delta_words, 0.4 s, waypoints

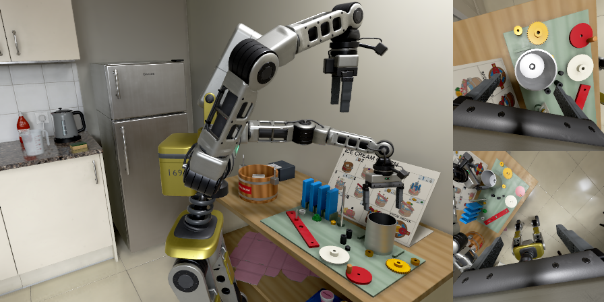R 291 137 824, 0 100 0, -13 0 -99, 110. L 553 549 1034, 1 98 -18, -100 0 -8, 110. Base. Camera 712, -1 30 95, 100 2 0

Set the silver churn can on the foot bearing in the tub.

R right 0 L left 7 down 6 near 18 tipaway 0 B500500500
